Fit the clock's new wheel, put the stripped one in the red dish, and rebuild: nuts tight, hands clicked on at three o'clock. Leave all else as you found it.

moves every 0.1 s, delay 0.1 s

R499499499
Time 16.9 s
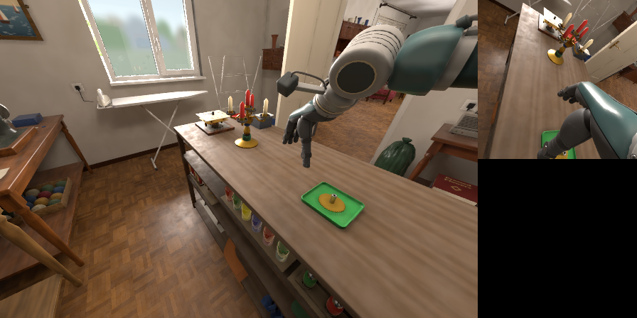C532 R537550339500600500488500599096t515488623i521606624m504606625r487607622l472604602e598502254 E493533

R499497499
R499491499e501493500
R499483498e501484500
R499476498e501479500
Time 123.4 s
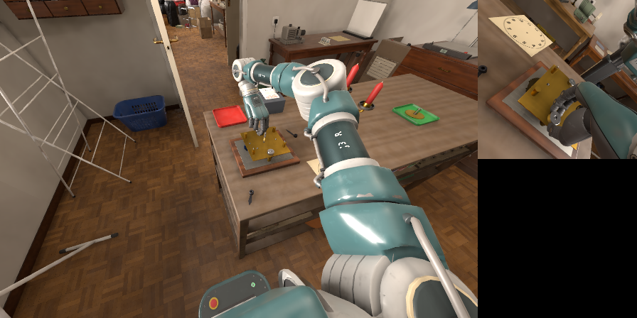C550 R520604377501600499542499409018t515529624i524563625m507563626r490540564l479539558e542541329 E480550

R500498498500463500500r500500497l501501498
R499498498500456500500i500496499m500494498l501501498
R499498498500454501500t500509498m500493498r500500497l500500498
R500498499500452501500t500511497i500495498m500493497l500500498
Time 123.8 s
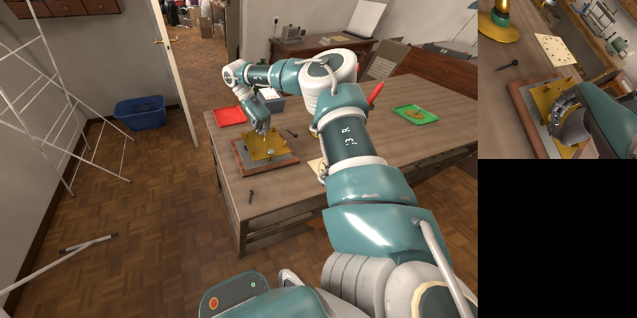C550 R520604377501600499582499442018t515530624i524562625m506563626r490540561l479540555e544536328 E480550

R500499498500450500500r500501497l500500498e520480492
R499500498500450500500m500493497r500501497l500501498
R499500498500450501500t501511497l500501498
R499500499500450501500r499501498e538499490
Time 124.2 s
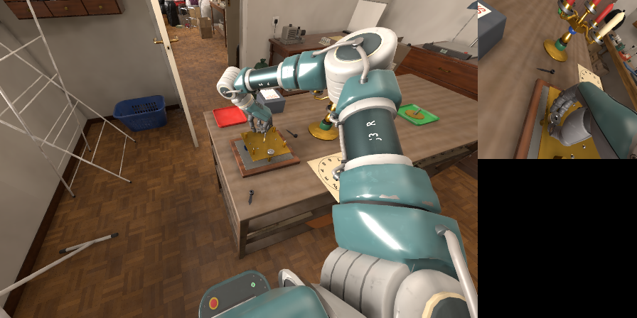C550 R520604377501600499599499512017t514530624i524562625m506562625r490541558l479541552e553528324 E480550

R499499498500451500500e545511489
R499499499500451500500
R499498499500450501500
R499498498500448501500e548516479
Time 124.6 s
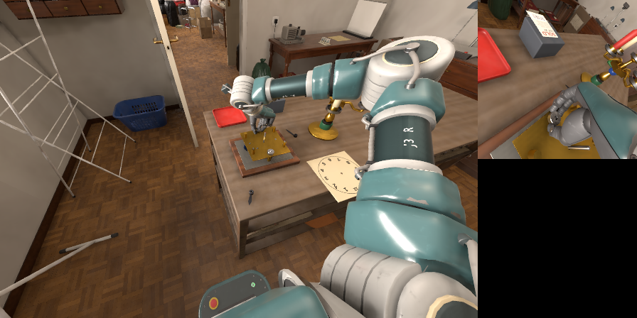C550 R520604377501600499566500575017t514530624i524562625m506562625r490542556l478541551e570529319 E480550

R499498498500448501500
R500498498500449501500
R499498499501452501500
R499499499501457501500t502511497i499496499r500501499l500501499
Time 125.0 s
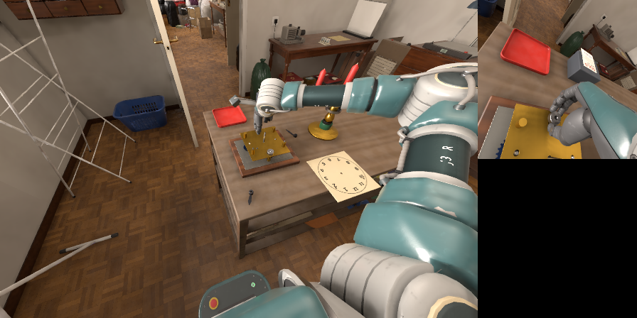C550 R520604377501600499488501599017t514530624i524562625m506562625r490542556l478541551e591537308 E480550

R499500499500466501500
R499500499500481500500
R499501499500493500500
hold
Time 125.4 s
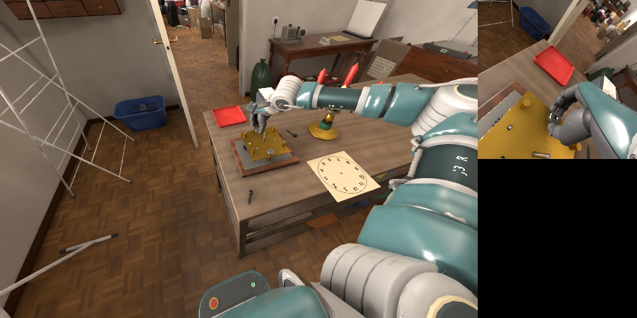C550 R520604377501600499458501591017t515530624i524562625m506562625r490543556l478542550e594539305 E480550

hold
hold
R500499498
hold
R500499499
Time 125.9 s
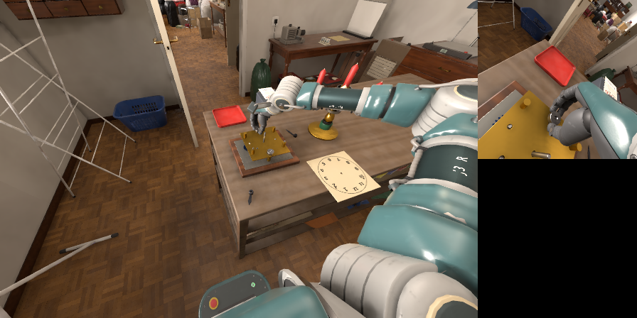C550 R520604377501600499457501590017t515530624i524562625m506562625r490543556l478542550e595539305 E480550

hold
R500498499
R500496498
R499494499
